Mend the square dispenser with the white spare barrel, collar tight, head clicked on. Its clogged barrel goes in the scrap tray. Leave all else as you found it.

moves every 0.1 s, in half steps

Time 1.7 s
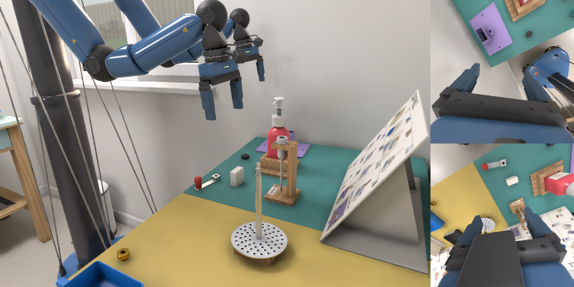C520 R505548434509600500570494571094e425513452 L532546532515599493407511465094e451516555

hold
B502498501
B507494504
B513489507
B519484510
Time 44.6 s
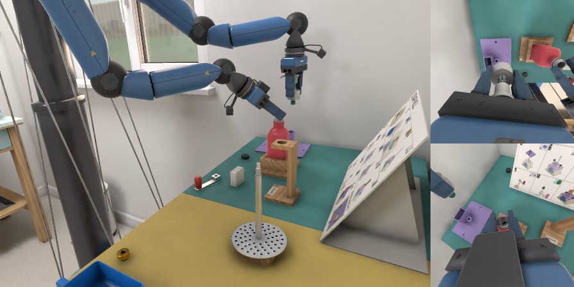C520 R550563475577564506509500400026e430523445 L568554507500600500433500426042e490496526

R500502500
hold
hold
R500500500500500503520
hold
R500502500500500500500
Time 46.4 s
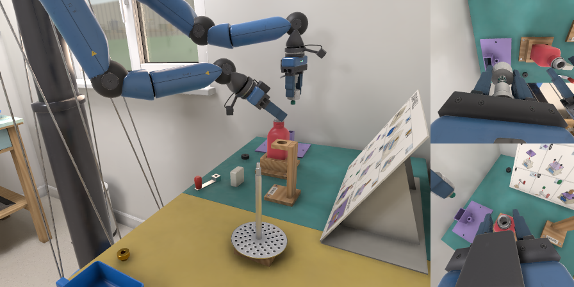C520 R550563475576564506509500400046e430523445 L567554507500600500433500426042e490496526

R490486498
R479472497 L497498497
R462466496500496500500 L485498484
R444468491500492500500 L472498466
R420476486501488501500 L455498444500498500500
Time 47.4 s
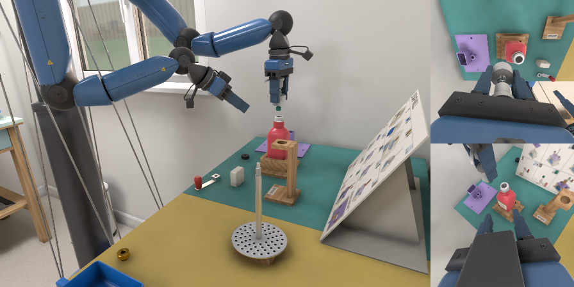C520 R519553471573565521527500404046e401528436 L549554484500600500434500425042e477505517

R483500499 L482500476
L488500484
L493500490
L496500496
hold
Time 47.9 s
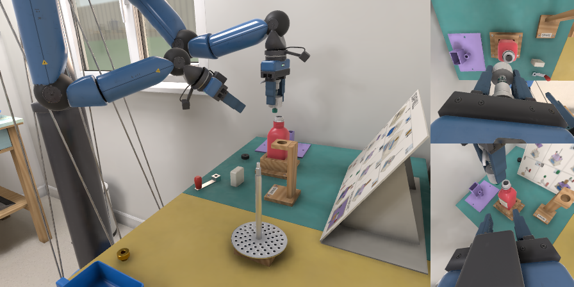C520 R517553471573564522529500404046e398528435 L546554481500600500434500425042e475506516

hold
hold
hold
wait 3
L499500499
hold
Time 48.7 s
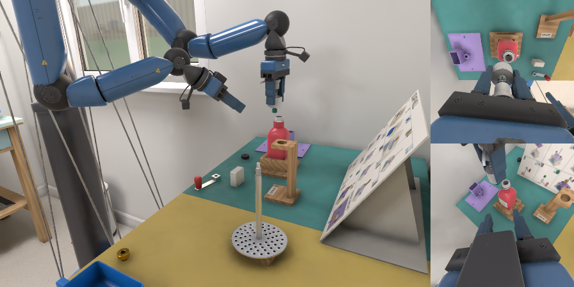C520 R517553470573564522529500404046e398528435 L546554480500600500434500425042e475506516

hold
hold
L501500499
L502500496
L503500492
L503498489
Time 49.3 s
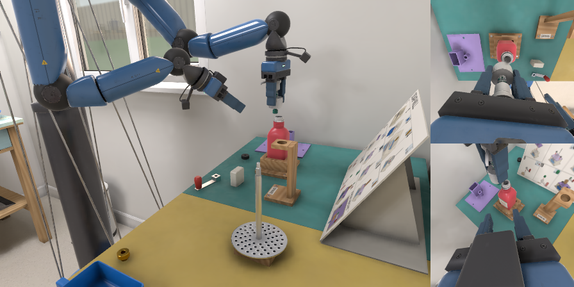C520 R517553471573564522529500404046e398528435 L547554479500600500434500425042e476505515

L503498489
L503500492
L503500492
L505500490
L503500489
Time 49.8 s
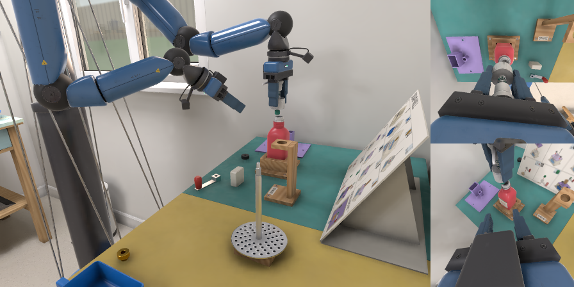C520 R517553470573564522529500404046e398528435 L548555477500600500434500425042e477503514

L503498489
L503500492
L502504493
L500506494
L500508497
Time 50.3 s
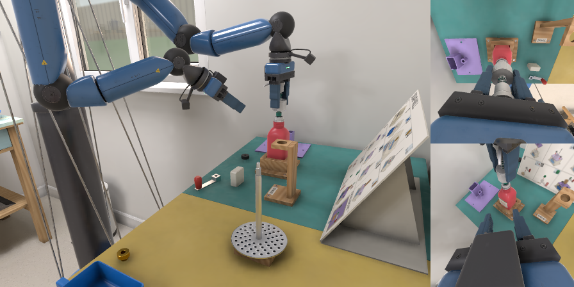C520 R517553470573564522529500404046e398528435 L548556474500600500434500425042e478502512

L500508500
L500508500
L500510500
L500510500
L499510501
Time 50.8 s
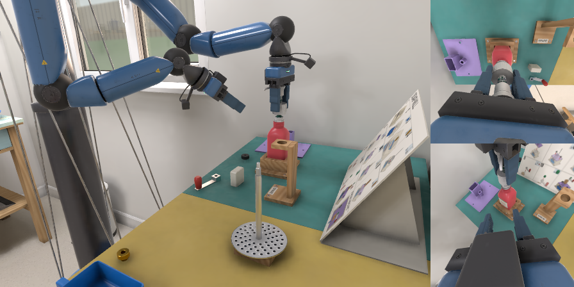C520 R517553470573564522529500404046e398528435 L548558474500600500434500425042e478502512

L499510501
L499510501
L499508501
L500508500
L500510500
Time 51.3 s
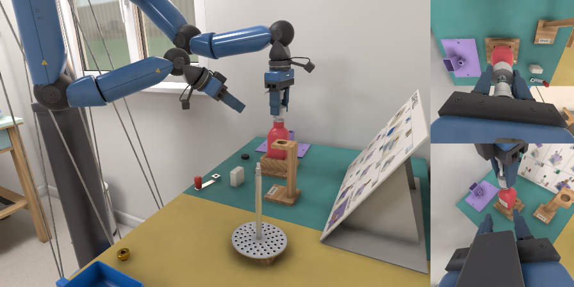C520 R517553471573564522529500404046e398528435 L548561474500600500434500425042e478502512

L500510500
L500510500
L500508500
L499508499
L497510500
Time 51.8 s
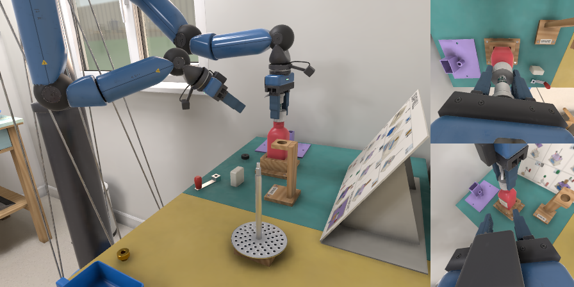C520 R517553470573564522529500404046e398528435 L548564474500600500434500425042e478502512

L499510501
L500510500
L500508500
L500506500
hold
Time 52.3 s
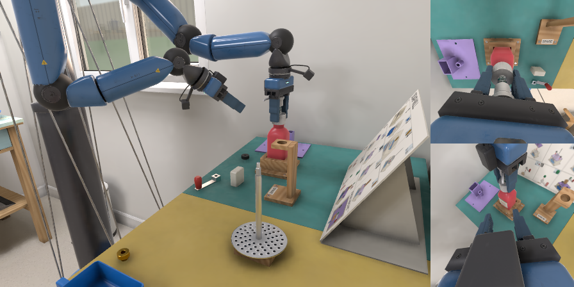C520 R517553470573564522529500404046e398528435 L548566474500600500434500425042e478502512

hold
hold
L500502500500546500500
L500502500499592499500
L500502500499608499500
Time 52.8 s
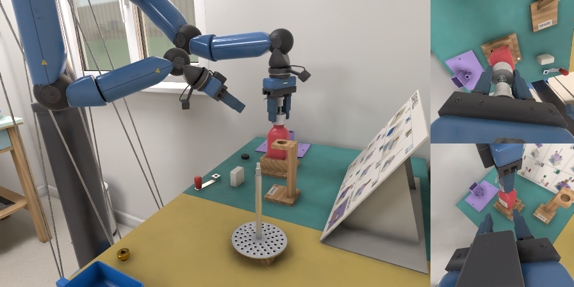C520 R517553471573564522529500404046e398528435 L548566474500600500408500460042e478502512

L500502500500610500500
L500502500500610500500
L500502500499610499500
L500502500500610500500
L499502501500608500500
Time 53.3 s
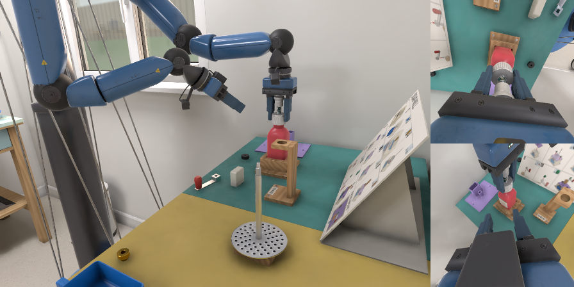C520 R517553470573564522529500404046e398528435 L548566474500600500414500551042e478502512

L499502501497608500500
L499502501499610501500
L499502501500608500500
L499502501500608500500
L499502501499610501500
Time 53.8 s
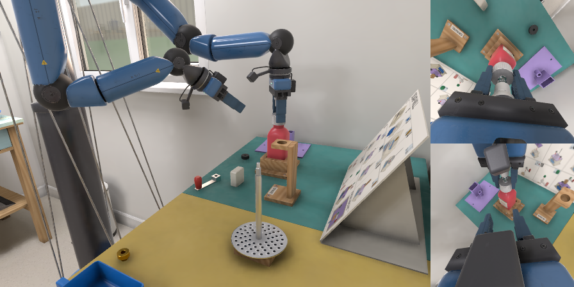C520 R517553470573564522529500404046e398528435 L548567474500600500511500599042e478502512

L499502501500610500500
L499502501500608500500
L499502501499608501500
L499502501499610501500
L499502501499610501500
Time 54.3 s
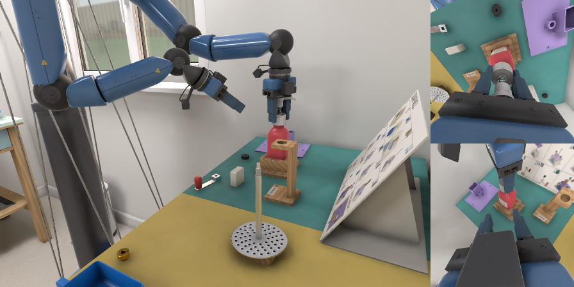C520 R517553470573564522529500404046e398528435 L548567474500600500591500540042e478502512

L499502501499608501500
L499502501499608501500
L499502501500610500500
L499502501500608500500
L499502501500608500500
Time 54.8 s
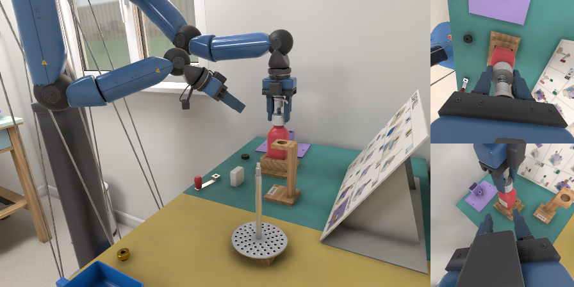C520 R517553470573564522529500404046e398528435 L548567474501600500581500442042e478503512

L500502503500610500500
L500502503500610500500
L499502501500608500500
L499502501500608500500
L499502501500602500510
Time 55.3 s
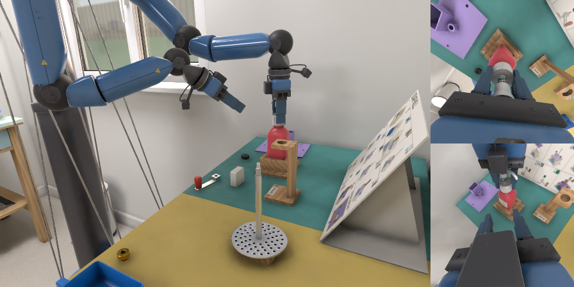C520 R517553470573564522529500404046e398528435 L548567474501600500501500400042e478503512

L499502501500562500500
L500502500500522500500
hold
L501498501500492500500
L500498500500452500500
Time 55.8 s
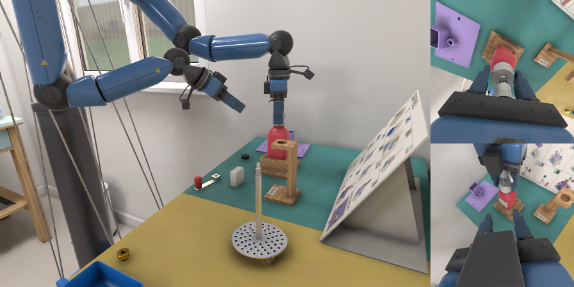C520 R517553471573564522529500404046e398528435 L548568475500600500480500402052e478503513

L500498500500412500500
L500498500500396500500
L500498500500392500500
L500500500500392500500
L499500499501392501500
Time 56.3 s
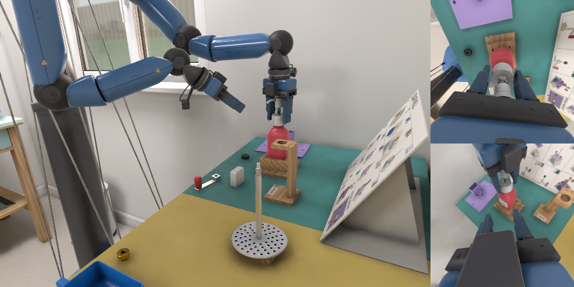C520 R517553470573564522529500404046e398528435 L548567475500600500571500430052e478503513

L499500499501392501500
L500498500500392500500
L499500501500392500500
L499500501500392500500
L500500500500392500500
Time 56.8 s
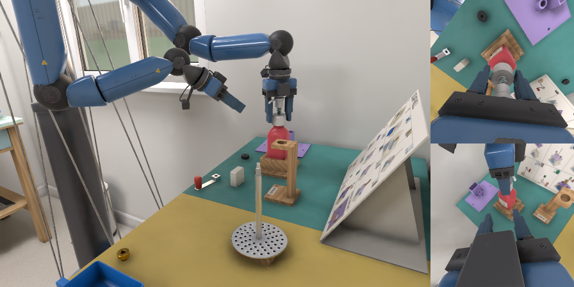C520 R517553470573564522529500404046e398528435 L548567475500600500597500526052e478502512

L500498500500392500500
L500498500500392500500
L500500500501392501500
L500500500501392501500
L500498500500392500500
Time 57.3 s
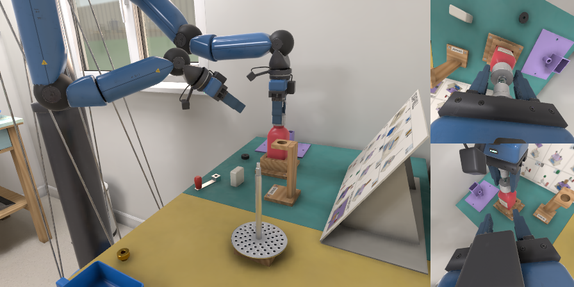C520 R517553470573564522529500404046e398528435 L548567474500600500527500596052e478502512

L499500501500392500500
L499500501500400500500
L500500500500438500500
L500500500500478500500
hold
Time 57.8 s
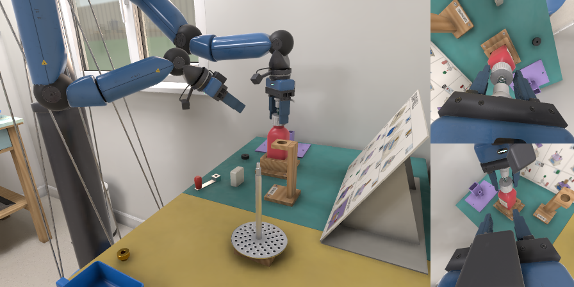C520 R517553470573564522529500404046e398528435 L548567475500600500469500595052e478502512

hold
L499498499500500500460
L499498499500500500460
L500500500500500500460
hold
hold
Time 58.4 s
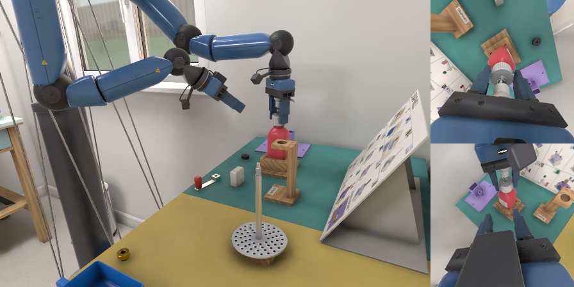C520 R517553470573564522529500404046e398528435 L548567474500600500469500595043e478502512

L499498501500502500460
L499498501500508500490
L499498501500546500490
L499500501500586500490
L499500501500604500500
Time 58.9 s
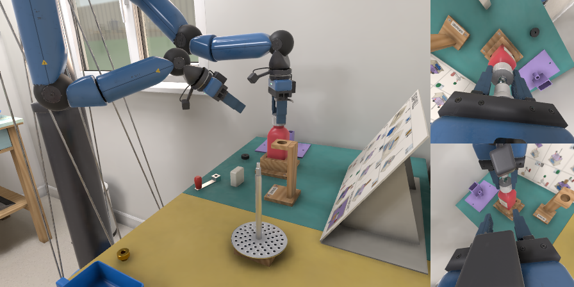C520 R517553470573564522529500404046e398528435 L548567474500600500503500600042e478502512

L499500501500608500500
L499500501500608500500
L499500501500608500500
L499500501500608500500
L499500501499608501500
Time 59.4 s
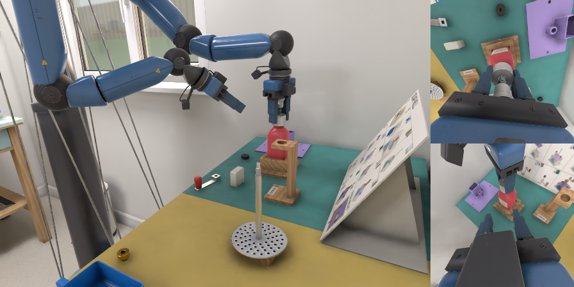C520 R517554470573564522529500404046e398528435 L548568474500600501587500549042e478502512

L499498501499608501500
L499498501499608501500
L499498501499608501500
L499498501499608501500
L499498501499608501500
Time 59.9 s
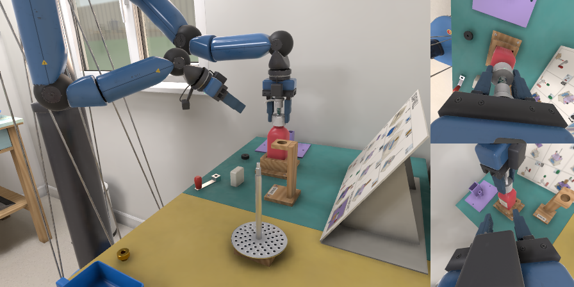C520 R517554470573564522529500404046e398528435 L548568474500600501587500450042e478502512

L499498501499608501500
L499498501499608501500
L499498501499608501500
L499498501500608500500
L499498501500602500510
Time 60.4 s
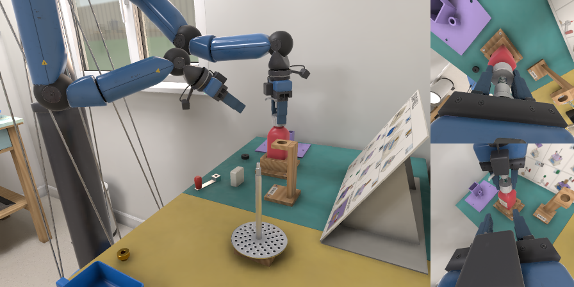C520 R517554470573564522529500404046e398528435 L548568474501600500501500400042e478503512

L499498501500564500500
hold
hold
hold
hold
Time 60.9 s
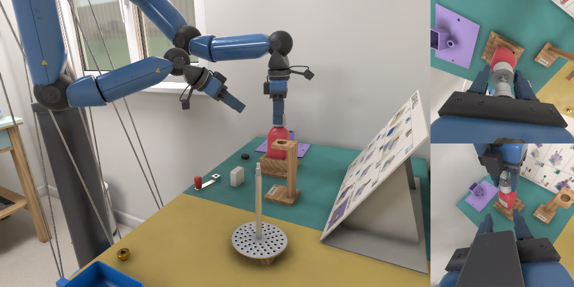C520 R517553471573564522529500404046e398528435 L548568475501600500473500404052e478503513

L500500500500492500500
L500500500500454500500
L500500500500414500500
L500500500500396500500
L500498500500392500500
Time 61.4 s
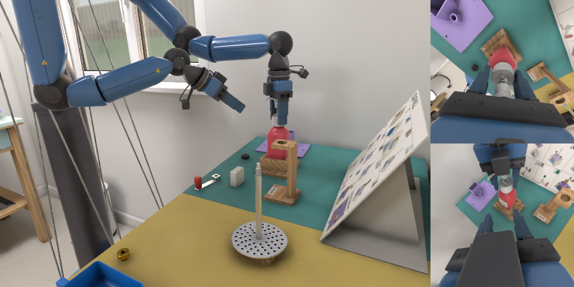C520 R517554470573564522529500404046e398528435 L548568475501600500527500404052e478503513

L500498500500392500500
L499500499500392500500
L499500499500392500500
L500500500499392501500
L500498500499392501500
